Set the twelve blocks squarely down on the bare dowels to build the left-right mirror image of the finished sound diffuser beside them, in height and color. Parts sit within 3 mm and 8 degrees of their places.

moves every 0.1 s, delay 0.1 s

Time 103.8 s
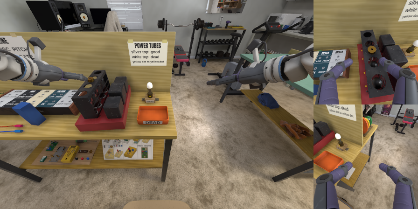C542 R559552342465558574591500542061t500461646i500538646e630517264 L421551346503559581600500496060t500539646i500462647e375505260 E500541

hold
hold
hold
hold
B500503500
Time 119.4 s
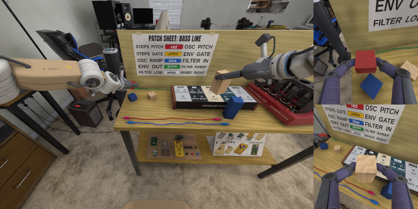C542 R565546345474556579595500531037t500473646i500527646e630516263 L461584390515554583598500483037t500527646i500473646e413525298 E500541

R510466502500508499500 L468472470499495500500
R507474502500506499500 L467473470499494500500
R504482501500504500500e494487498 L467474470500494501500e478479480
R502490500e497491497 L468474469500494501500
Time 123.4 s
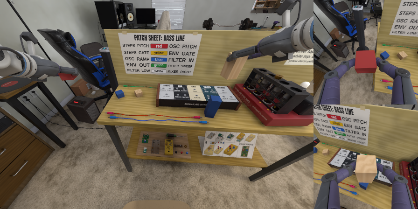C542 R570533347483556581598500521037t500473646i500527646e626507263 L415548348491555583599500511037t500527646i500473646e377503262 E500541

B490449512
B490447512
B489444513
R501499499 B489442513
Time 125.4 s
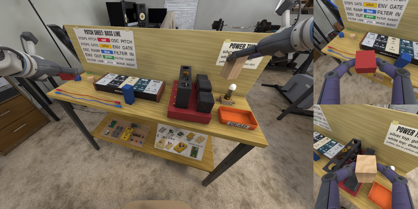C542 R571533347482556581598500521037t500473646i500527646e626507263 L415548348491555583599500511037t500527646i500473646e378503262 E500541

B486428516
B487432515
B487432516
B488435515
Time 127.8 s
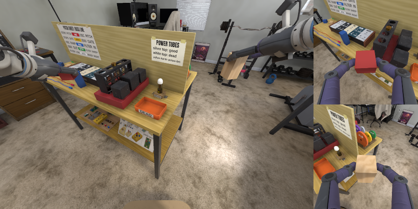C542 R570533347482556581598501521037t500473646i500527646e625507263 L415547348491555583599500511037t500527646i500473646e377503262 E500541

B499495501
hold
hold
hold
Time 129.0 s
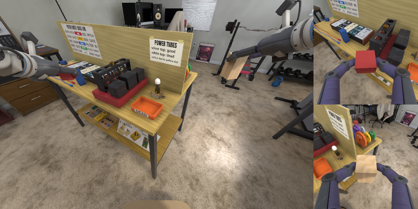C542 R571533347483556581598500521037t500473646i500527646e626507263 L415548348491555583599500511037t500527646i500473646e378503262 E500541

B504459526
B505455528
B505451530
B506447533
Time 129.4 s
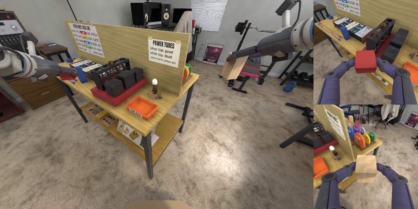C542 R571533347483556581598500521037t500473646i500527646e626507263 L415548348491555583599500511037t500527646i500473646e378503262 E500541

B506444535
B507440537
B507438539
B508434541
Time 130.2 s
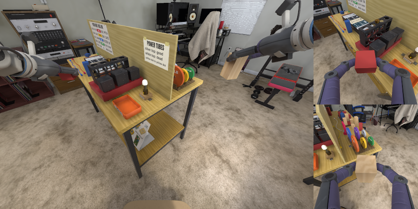C542 R571533347483556581598500521037t500473646i500527646e625507263 L415548348491555583599500511037t500527646i500473646e377503262 E500541

B509426546
B509427545
B509428545
B509428545
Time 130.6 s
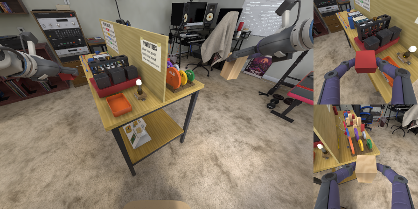C542 R571533347482556581598500521037t500473646i500527646e625507263 L415548349491555583599500511037t500527646i500473646e377503262 E500541

B509429544
B509428545
B508429544
B508432543
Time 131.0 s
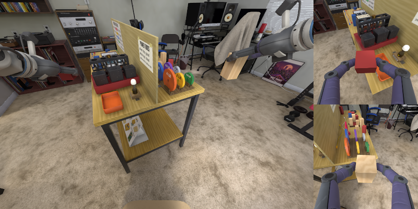C542 R571533347483556581598500521037t500473646i500527646e626507263 L415548348491555583599500511037t500527646i500473646e378503262 E500541

Rt500508498i500486496 B508435541
B508436540
B507439538
B506443535
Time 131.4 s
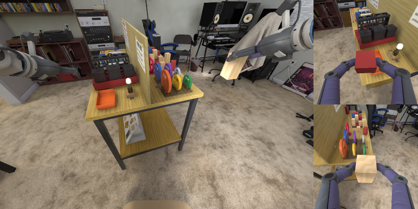C542 R571533347482556581598500521037t500473646i500527646e628507265 L415548348491555583599500511037t500527646i500473646e380503261 E500541

B506447533
B506450532
B505454529
B504459525
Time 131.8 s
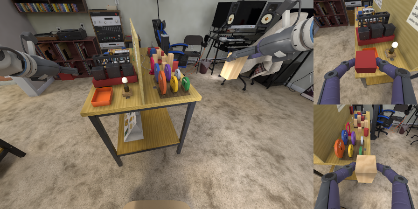C542 R571533347482556581598500521037t500473646i500527646e627507264 L415548348491555583599500511037t500527646i500473646e379503261 E500541

B504463523
B503468520
B502472517
B502476515
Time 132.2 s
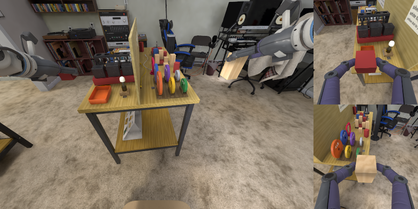C542 R570533347482556581598501521037t500473646i500527646e626507263 L415547348491555583599500511037t500527646i500473646e378503261 E500541

B502483511
B501488508
B501492505
hold
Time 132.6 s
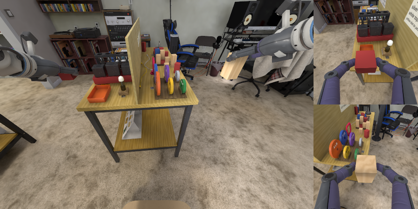C542 R570533347482556581598501521037t500473646i500527646e625507262 L415548348491555583599500511037t500527646i500473646e377503262 E500541

B500497502
B500492505
B501486508
B502481512
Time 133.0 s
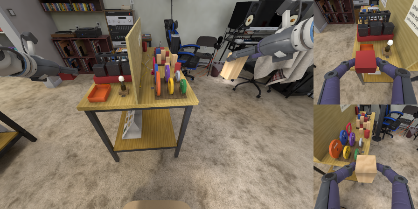C542 R571533347483556581598500521037t500473646i500527646e627507263 L415548348491555583599500511037t500527646i500473646e378503262 E500541

B503476515
B503472518
B503467521
B504462524
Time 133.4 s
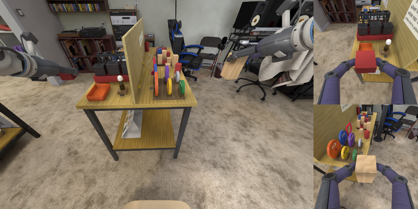C542 R571533347483556581598500521037t500473646i500527646e627507264 L415548348491555583599500511037t500527646i500473646e379503261 E500541

B505457527
B505453530
B506449532
B506446534
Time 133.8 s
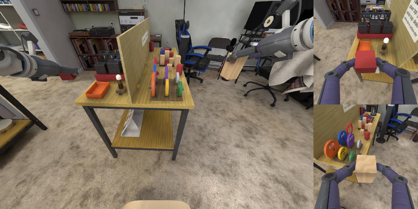C542 R571533347483556581598500521037t500473646i500527646e626507263 L415548348491555583599500511037t500527646i500473646e378503262 E500541

B507443536
B507440538
B507437539
B508434541
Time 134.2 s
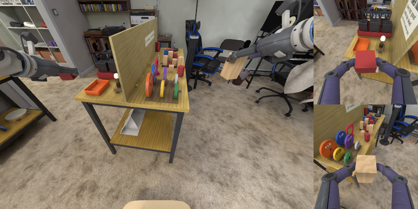C542 R571533347483556581598500521037t500473646i500527646e626507263 L415548348491555583599500511037t500527646i500473646e378503262 E500541

B509432543
B509430545
B509428546
B509428546
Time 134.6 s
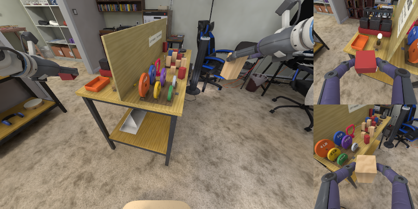C542 R571533347483556581598500521037t500473646i500527646e626507263 L415548349491555583599500511037t500527646i500473646e378503262 E500541

B509427546
B509426546
B509426546
B509427546
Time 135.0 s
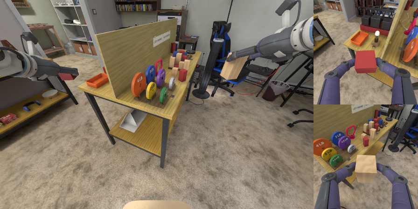C542 R571533347483556581598500521037t500473646i500527646e626507263 L415548349491555583599500511037t500527646i500473646e378503262 E500541

B509428546
B509429545
B509433542
B509433542
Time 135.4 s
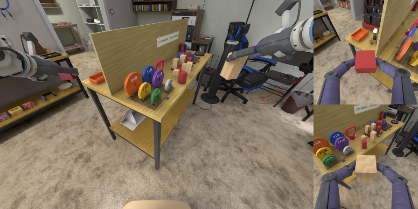C542 R571533347482556581598501521037t500473646i500527646e625507263 L415548349491555583599500511037t500527646i500473646e377503262 E500541

B508434541
B507439539
B507442537
B507444536
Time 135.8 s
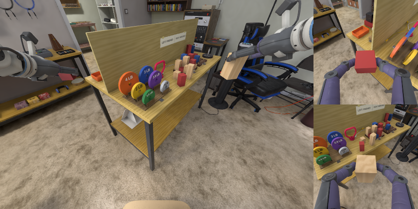C542 R571533347482556581598501521037t500473646i500527646e625507263 L415547348491555583599500511037t500527646i500473646e377503262 E500541

B506448533
B505452530
B505455528
B504461524
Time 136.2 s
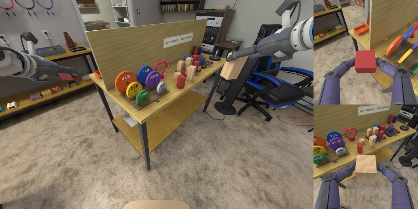C542 R571533347482556581598500521037t500473646i500527646e625507263 L415548348491555583599500511037t500527646i500473646e377503262 E500541

B504464523
B503469520
B502474516
B502479513
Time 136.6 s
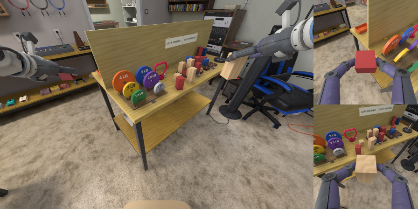C542 R570533347482556581598501521037t500473646i500527646e625507262 L415548348491555583599500511037t500527646i500473646e377503262 E500541

B502485510
B501490507
B500495503
hold
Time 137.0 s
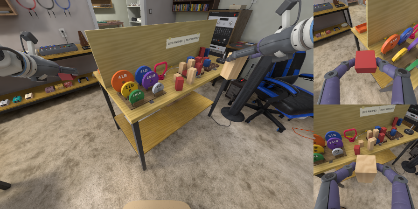C542 R570533347482556581598501521037t500473646i500527646e625507262 L415548348491555583599500511037t500527646i500473646e377503262 E500541

hold
hold
hold
hold
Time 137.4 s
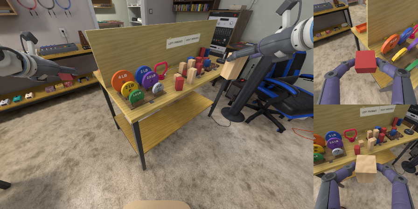C542 R571533347482556581598500521037t500473646i500527646e626507262 L415548348491555583599500511037t500527646i500473646e377503262 E500541

hold
B501499500
B502496501
B504492501
B507489501
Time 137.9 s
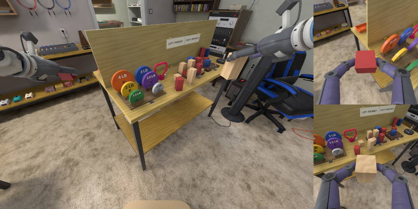C542 R571533347483556581598500521037t500473646i500527646e626507263 L415548348491555583599500511037t500527646i500473646e378503262 E500541

B509485502
B511481503
B513477503
B515474503
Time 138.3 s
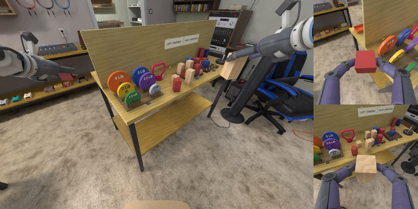C542 R571533347483556581598500521037t500473646i500527646e626507263 L415548349491555583599500511037t500527646i500473646e378503262 E500541

B517470504
B519467505
B521464505
B522461505
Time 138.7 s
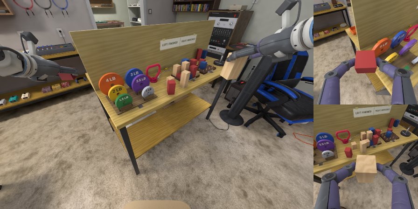C542 R571533347483556581598500521037t500473646i500527646e628507264 L415548348491555583599500511037t500527646i500473646e380503263 E500541

B524458506
B526455506
B529451507
B529450507
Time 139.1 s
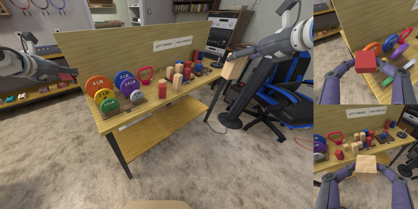C541 R571532347483556581598500521037t500473646i500527646e626507263 L415548349491555583599500511037t500527646i500473646e378503262 E500541

B530447507
B532446507
B533444508
B534442508
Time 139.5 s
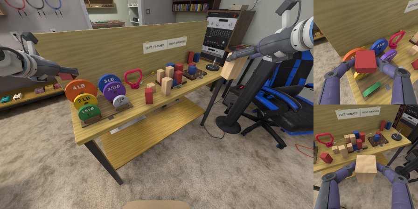C542 R571533347482556581598500521037t500473646i500527646e625507263 L415548348491555583599500511037t500527646i500473646e377503262 E500541

B534441508
B535439508
B536438509
B537436509
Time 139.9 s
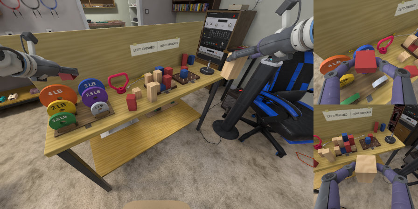C542 R571533347482556581598500521037t500473646i500527646e629507265 L415548348491555583599500511037t500527646i500473646e381503263 E500541

B537436509
B538435509
B538435509
B537436508
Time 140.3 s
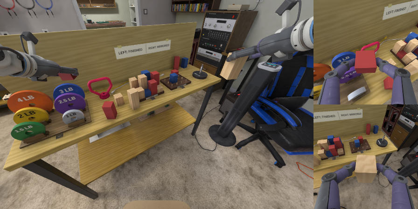C542 R571533347482556581598500521037t500473646i500527646e626507263 L415548348491555583599500511037t500527646i500473646e377503262 E500541

B538435509
B537437509
B537436509
B535439508
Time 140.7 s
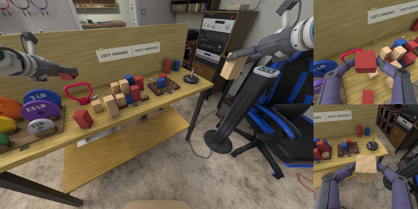C542 R571533347482556581598500521037t500473646i500527646e626507263 L415548348491555583599500511037t500527646i500473646e378503262 E500541

B535440508
B535441508
B534441508
B533443508
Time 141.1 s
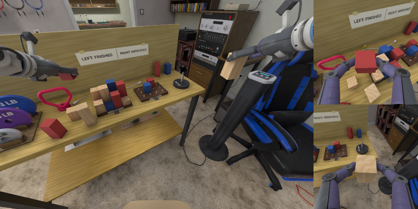C542 R571533347482556581598500521037t500473646i500527646e626507263 L415548348491555583599500511037t500527646i500473646e377503262 E500541

B532445508
B531447507
B529450507
B527452507
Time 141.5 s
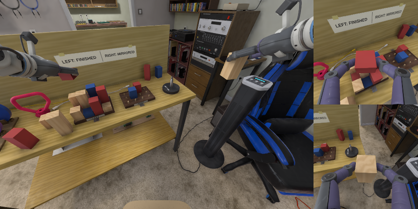C542 R571533347482556581598500521037t500473646i500527646e625507262 L415548348491555583599500511037t500527646i500473646e377503262 E500541

B526454506
B524459505
B522462505
B520465505
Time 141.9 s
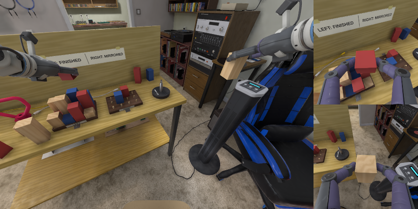C542 R571533347482556581598501521037t500473646i500527646e625507262 L415547348491555583599500511037t500527646i500473646e377503262 E500541

B519468505
B517471504
B515474503
B513478503
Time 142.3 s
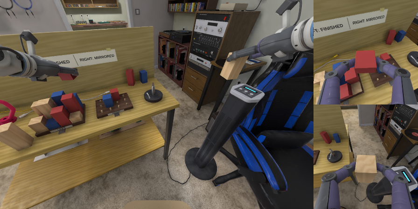C542 R571533347482556581598500521037t500473646i500527646e627507263 L415548348491555583599500511037t500527646i500473646e379503263 E500541

B511481503
B508485502
B506489502
B504493501
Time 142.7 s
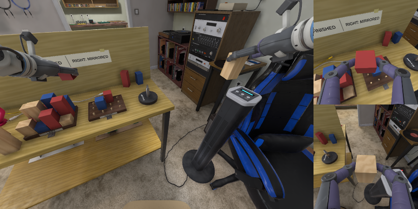C542 R571533347482556581598500521037t500473646i500527646e625507262 L415548348491555583599500511037t500527646i500473646e377503262 E500541

B502496500
hold
hold
L505504502500498500500
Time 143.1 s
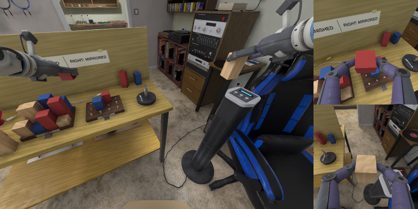C542 R571533347482556581598500521037t500473646i500527646e625507262 L415548348491555583599500511037t500527646i500473646e377503262 E500541

L512511507500496500500
L520519512500494500500
L526525516500493500500e543489536
L529528518501491500500e555489538
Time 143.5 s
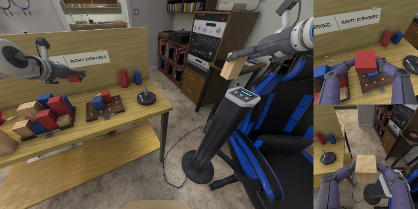C542 R571533347483556581598500521037t500473646i500527646e626507263 L420553352486555582599500516037t500527646i500473646e385501270 E500541

L531530519501490500500e562499540
L532531519500490500500e561510537
L531532519500491500500e563513531
L528530517501492500500e558517524
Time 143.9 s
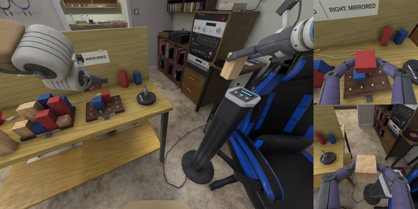C542 R571533347483556581598500521037t500473646i500527646e625507262 L433566360475555580595500530037t500527646i500473646e410500286 E500541

L523528515501493500500e547522519
L516523510500495500500e531522514
L508515505500497500500
L502507501
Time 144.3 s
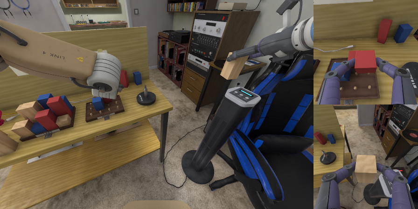C542 R571533346482556581598500521037t500473646i500527646e625507262 L442578367466554577592500540037t500527646i500473646e430508294 E500541

hold
L499499498
hold
Lt500489497i500517495
L498504499500500499500t500480493i500529489
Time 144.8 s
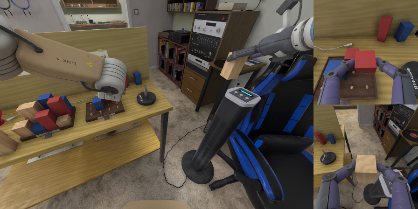C542 R570533346482556581598500521037t500473646i500527646e625507262 L444581368465554576591500542037t500527646i500473646e432510295 E500541

L498509499t500474490i500537483
L498515499500501499500
L499519499
L500521500t500476491i500536485
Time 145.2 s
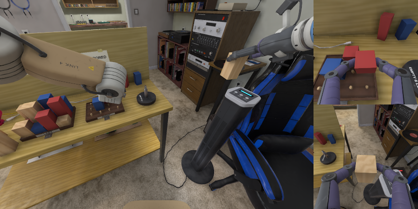C542 R570533347482556581598501521037t500473646i500527646e625507262 L444586368466555576591499541036t500526645i500474646e432512296 E500541

L500522500i500535485
L499517499
L499511498
L499509498
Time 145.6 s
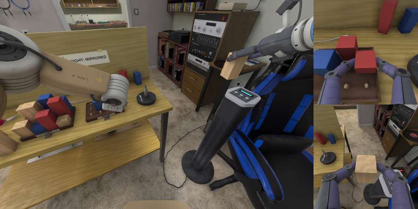C542 R570533346482556581598500521037t500473646i500527646e625507262 L444595368466555576591499541036t500526645i500474646e433519298 E500541

L499508498t500477492i500534486
L499507498
hold
hold
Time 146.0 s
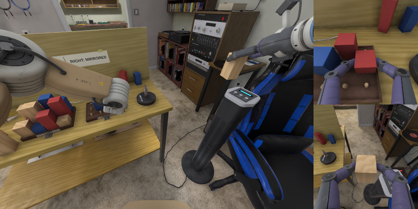C541 R570533347482556581598501521037t500473646i500527646e625507263 L444597369466554577591499541036t500526645i500474646e433520299 E500541

hold
L499504499t500483495i500526491
L499501499t500494499i500509498
L499500499t500501500i500499500
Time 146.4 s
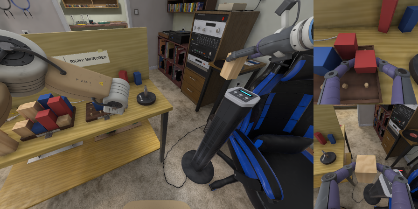C541 R570533347482556581598501521037t500473646i500527646e625507263 L444597369466554577591499541036t500526645i500474646e433520299 E500541

L500498499t500503500i500497500
L500492499t500504500i500497500
L500485499500499500500i500498500
L500482498
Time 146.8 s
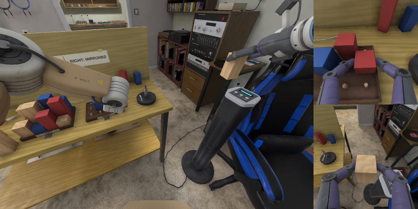C542 R570533347482556581598500521037t500473646i500527646e625507262 L444595368466555576591499541042t500529646i500470646e433519298 E500541

L500483498i500499500
L499490498500500501500
L499496499t500501500
hold
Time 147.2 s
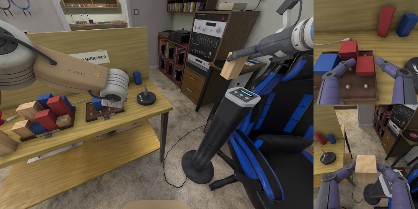C542 R570533346482556581598500521037t500473646i500527646e625507262 L444590368466555576591499542045t500531646i500469646e433515297 E500541

hold
Lt500496500i500505500
hold
Lt500496500
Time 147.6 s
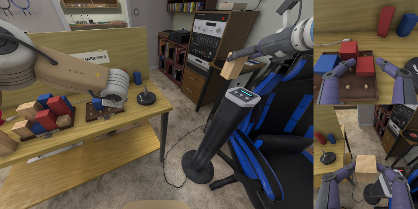C542 R570533346482556581598500521037t500473646i500527646e625507262 L444589368465555576591500542042t500530646i500471646e433515297 E500541

Lt500496500i500505500
Lt500496500i500505500
Lt500496500
Lt500496500i500505500
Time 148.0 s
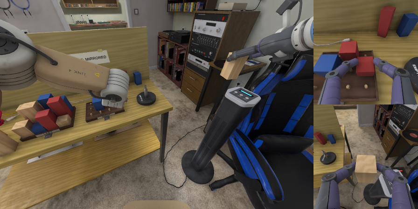C542 R570533346482556581598500521037t500473646i500527646e625507262 L444589368465555576591500542033t500525646i500476646e433515297 E500541

Lt500496500i500505500
Lt500496500
Lt500496500i500505500
Lt500496500i500505500
